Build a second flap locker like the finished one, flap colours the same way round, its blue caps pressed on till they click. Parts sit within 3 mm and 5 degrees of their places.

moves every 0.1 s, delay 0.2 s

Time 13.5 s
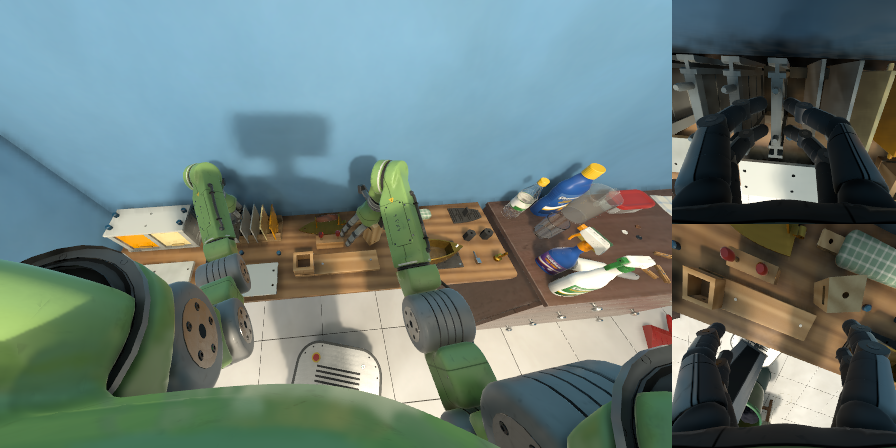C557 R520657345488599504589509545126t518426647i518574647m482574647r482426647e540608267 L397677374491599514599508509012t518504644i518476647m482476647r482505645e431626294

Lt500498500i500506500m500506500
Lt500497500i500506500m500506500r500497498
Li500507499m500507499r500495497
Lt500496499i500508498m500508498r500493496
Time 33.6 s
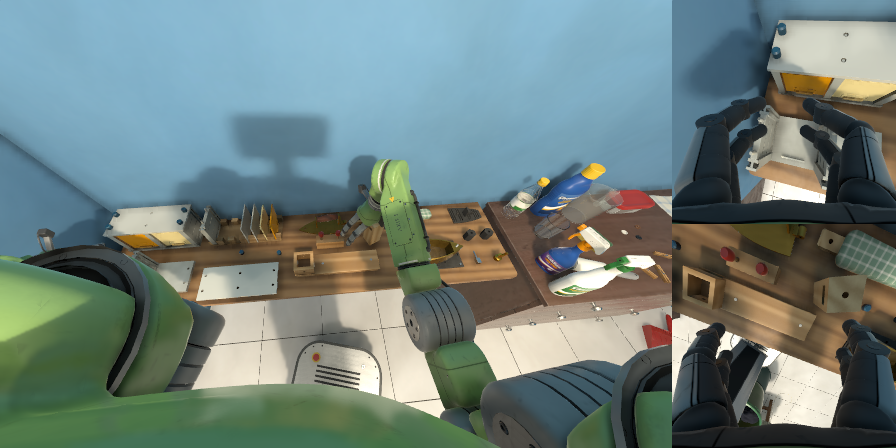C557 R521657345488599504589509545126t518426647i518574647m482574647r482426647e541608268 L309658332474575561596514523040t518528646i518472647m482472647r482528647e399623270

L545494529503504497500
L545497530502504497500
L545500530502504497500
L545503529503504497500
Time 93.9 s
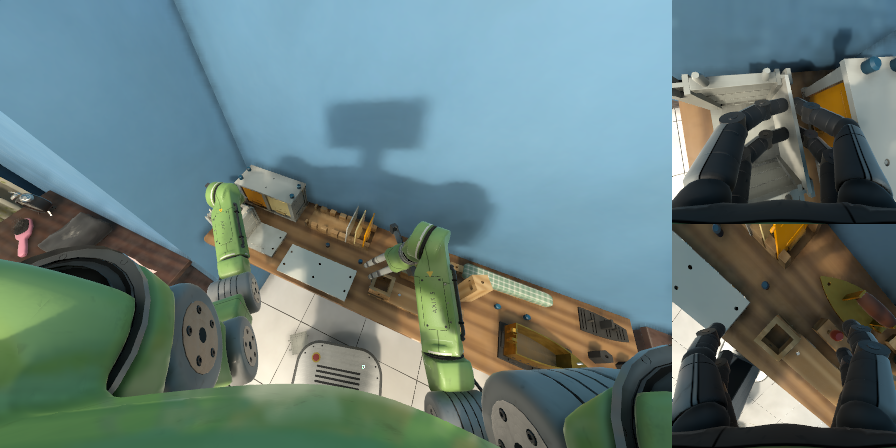C557 R539665320491597524594500533126t518426647i518574647m482574647r482426647e546620229 L395679390470580551560474576001t519514646i518497643m482500640r482515647e438632285

Lm500506499r500492497
Lt500495498m500506498r500490496
Lt500495496m500506496
hold
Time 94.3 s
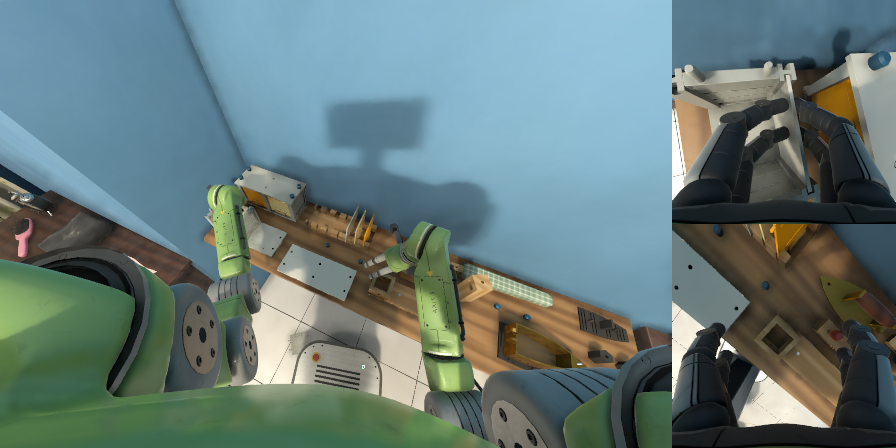C557 R539665320491597524594500533126t518426647i518574647m482574647r482426647e545620229 L395680391470580551560474576000t518513649i518498643m482501642r482515648e438632285

L500500499t500500499i500502499m500500499r500498499
Lt500500501i500501500m500501500r500499500
Lt500500501i500499500m500500501r500501500
Lt500500501i500498500m500499501r500501500
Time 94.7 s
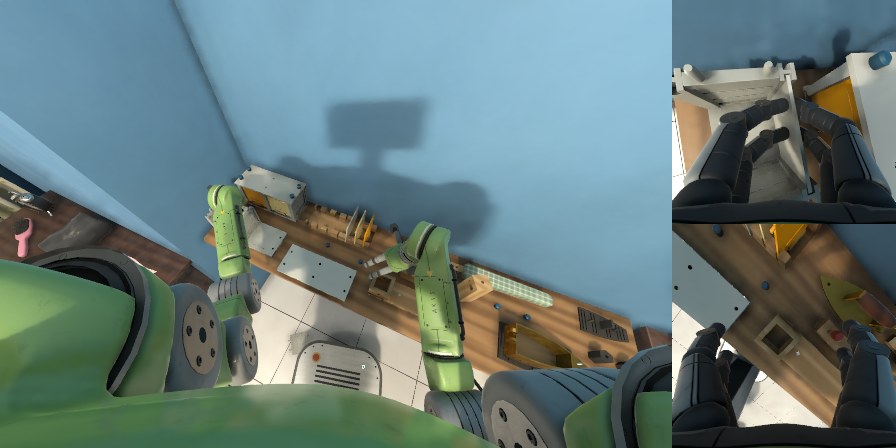C557 R539665320491597524594500533126t518426647i518574647m482574647r482426647e546620229 L395681391470580551560474576001t518514648i518498643m482500641r482516647e438632285

Lt500501500i500497500m500498501r500501500
Lt500502500i500497501m500497501r500502500
Lt500505499i500493501m500491501r500505499
Lt500508498i500486502m500484503r500509499
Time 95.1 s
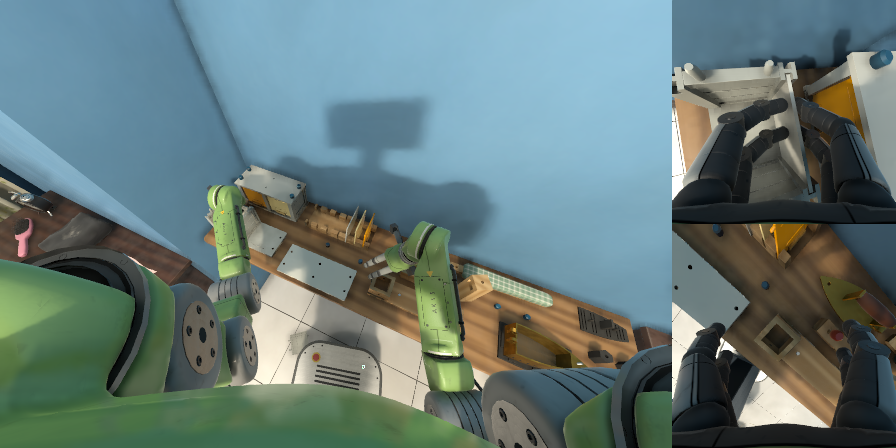C557 R539665320491597524594500533126t518426647i518574647m482574647r482426647e546620229 L395681390470581551560474576005t518516649i518495643m482498642r482518648e438632285

Li500485502m500483503r500506499
Lt500503499i500489502m500487503r500502500
Li500494502r500498500
Li500497501m500496501r500498500
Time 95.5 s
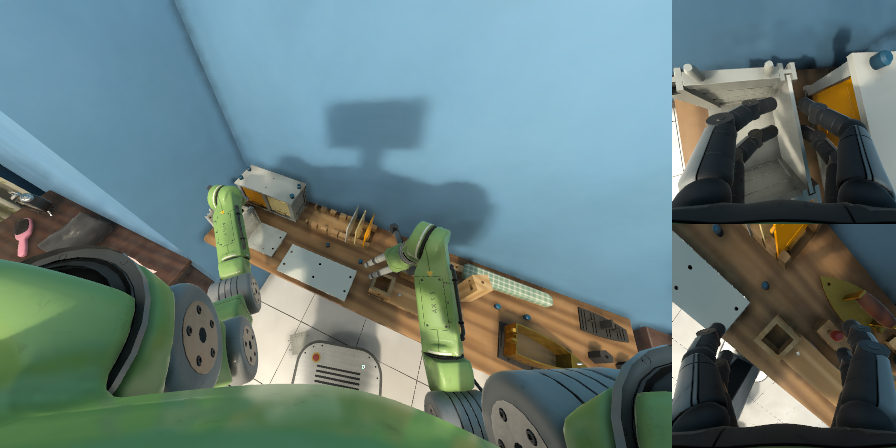C557 R539665320491597524594500533126t518426647i518574647m482574647r482426647e546620229 L395681390470580551560474576026t518523647i518481646m482482645r482525647e438632285

hold
Li500499500
hold
Lt500499500
hold
hold
hold
L501499499
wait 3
R504500497500503499500 L501489499
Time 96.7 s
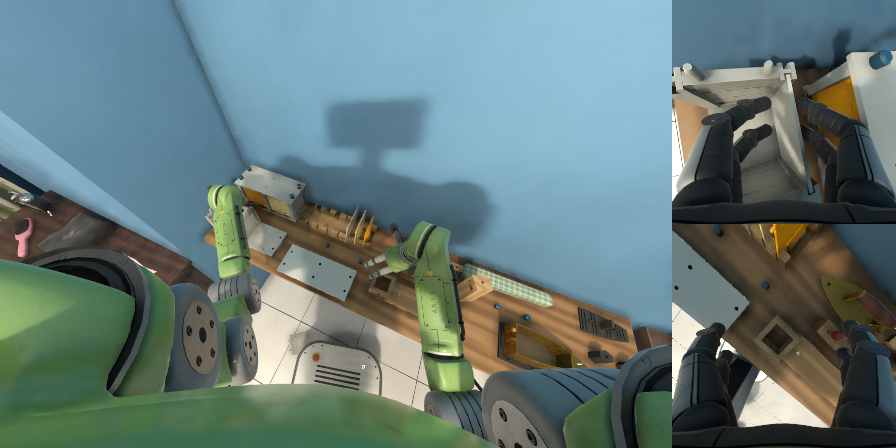C557 R539665320491597524594500533126t518426647i518574647m482574647r482426647e546620229 L395681391470580551560474576028t518522647i518478647m482478646r482523647e438632285

R508500495501507498500 L502478499
R512501493501512497500e500505492 L510470497498505501500
R515501491502515495500 L519468495496510502500
R517501491502516495500 L527473494494513503500
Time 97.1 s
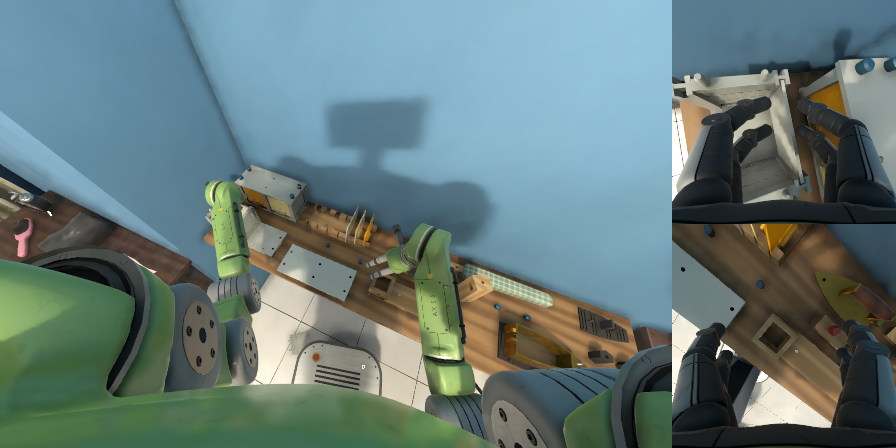C557 R542665318496597526597498524126t518426647i518574647m482574647r482426647e546621226 L397673390471581551562475574028t518522647i518478647m482478646r482523647e438631285

R517501491501516495500 L531482492493516503500
R517501491501517495500 L532487491492517503500
R516502491501517495500 L533490491492518504500
R516502491501516495500 L533493490492518504500
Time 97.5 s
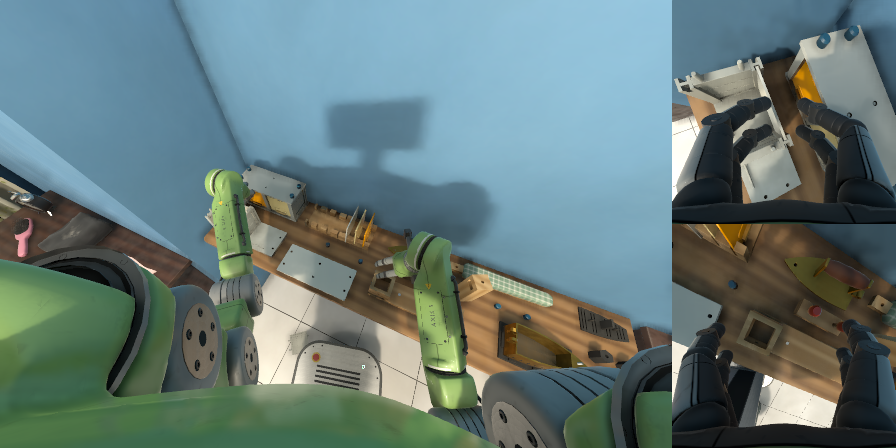C557 R549665315510596527599490499126t518426647i518574647m482574647r482426647e546622223 L409664387478584549578485561028t518522647i518478647m482478646r482523647e441629283

R516501491501516495500 L533495490492517503500
R516501491502516494500 L533496489492517503500
R516501491502516494500 L533497489492517503500
R517502491501516495500 L533498489491517503500
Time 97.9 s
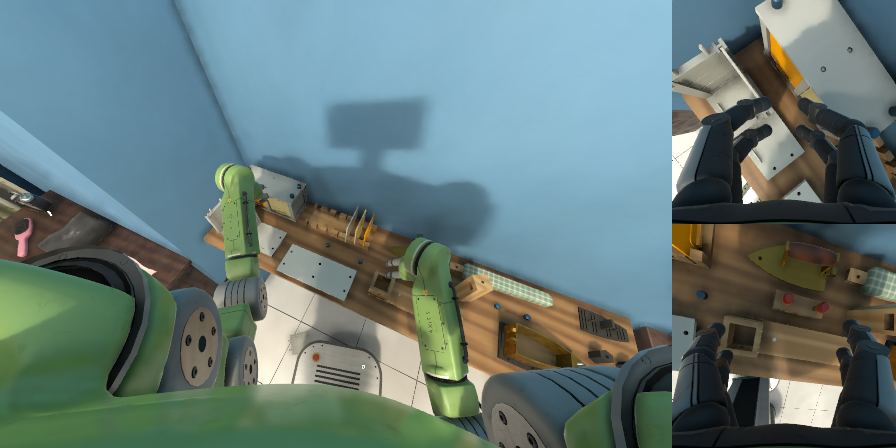C557 R557666311524594525595483474126t518426647i518574647m482574647r482426647e546622220 L423662383485588544592496540028t518522647i518478647m482478646r482523647e444628282

R516502492501516495500 L533498490492517503500
R513501493501513496500 L533499489492517503500
R509500495501509497500 L533499489491517503500
R505500496500505498500 L533498489491517503500
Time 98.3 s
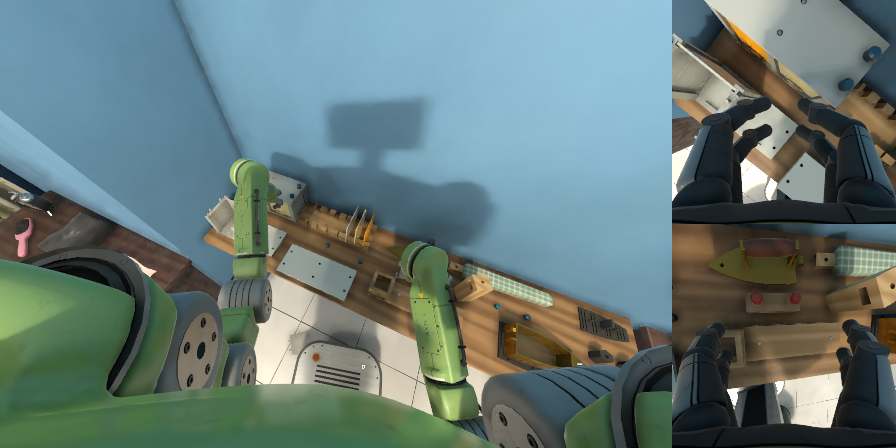C557 R563667308534592520587478455126t518426647i518574647m482574647r482426647e546622220 L436662379489592538598504518028t518522647i518478647m482478646r482523647e446627282

L533498489492517502500
R500500499500500500500 L533499489492517502500
L534498489491517502500
L534498488491517502500
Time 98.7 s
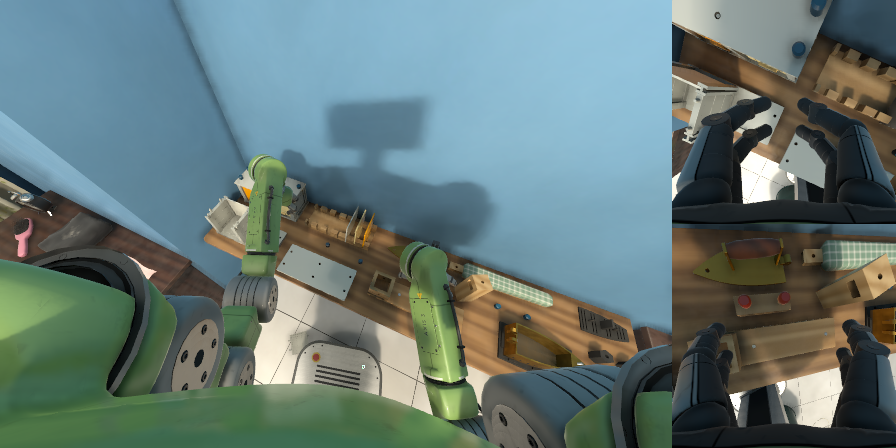C557 R565667307537591518583476450126t518426647i518574647m482574647r482426647e546623220 L452661373494596527599510489028t518522647i518478647m482478646r482523647e450624283

L533499486492517501500
L532500483493517501500
L531500480494518501500
L530499477495518500500
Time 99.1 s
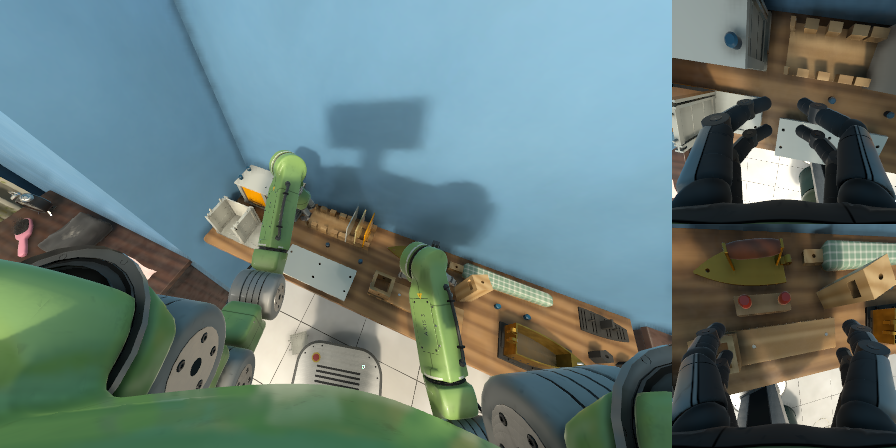C557 R565667307537591518583476450126t518426647i518574647m482574647r482426647e546623219 L465661368496598518593510466028t518522647i518478647m482478646r482523647e454622284

L528499474496518499500
L525500472497519498500
L524500471498519498500
L522500470498519498500
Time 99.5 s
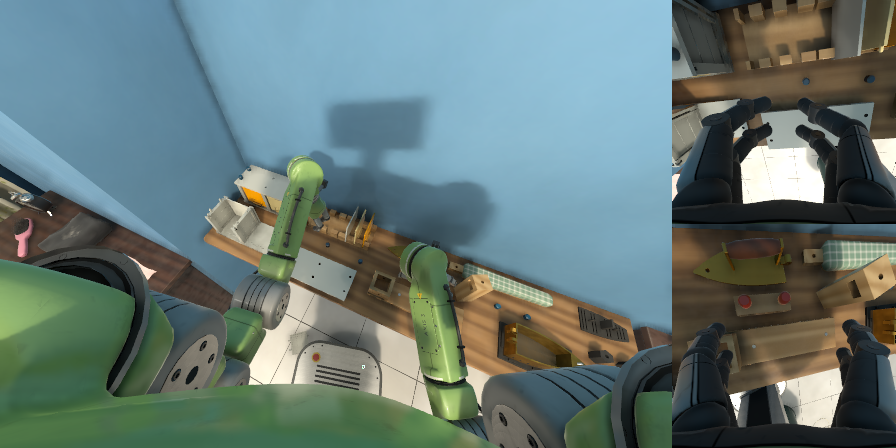C557 R565667307537591518583476450126t518426647i518574647m482574647r482426647e546623220 L479661356500599511578507438028t518522647i518478647m482478646r482523647e456622278

L520500469499519497500
L519500470499518497500
L519501470499518498500
L519501470499519498500
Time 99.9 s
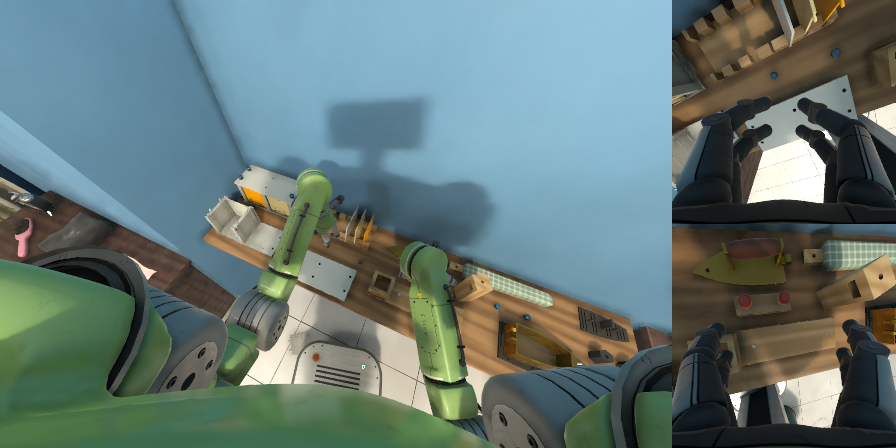C557 R565667307537591518583476450126t518426647i518574647m482574647r482426647e546623220 L488661343506599509558504418028t518522647i518478647m482478646r482523647e455623269

L519500469500519498500
L518500469500519499500
L517500470500518499500
L514500476500515499500
